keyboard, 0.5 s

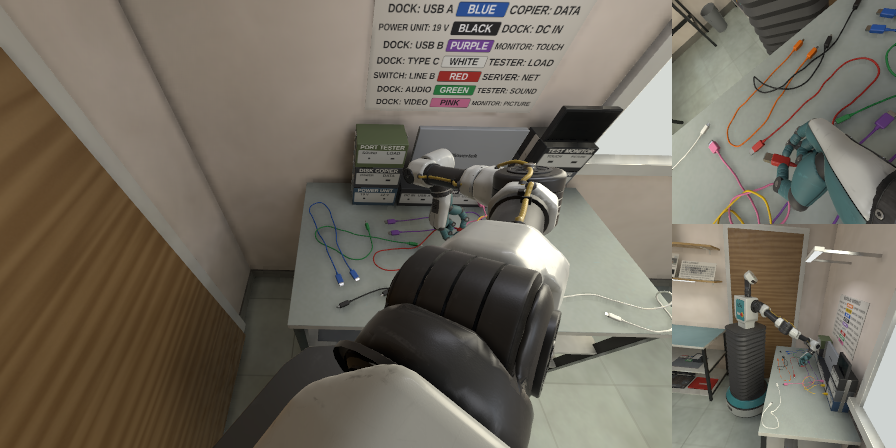R 381 624 480, 80 58 -17, -56 60 -57, 3, tips 17 34 106, 18 59 109, 6 45 63, -10 43 56, -22 42 51. Base. Head -50 50. Camera 1493, 0 78 63, 100 -1 0

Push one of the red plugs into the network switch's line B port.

> a33 r4 w9 i15 e22 l10 x3
